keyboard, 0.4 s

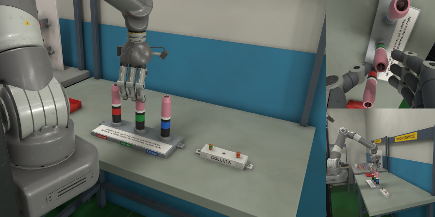R -76 405 1023, 0 100 0, -25 0 -97, 37, tips 0 -31 176, 30 29 178, 0 29 178, -30 29 178. Camera 570, 1 41 91, 100 -3 0

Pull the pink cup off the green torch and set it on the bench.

> f16
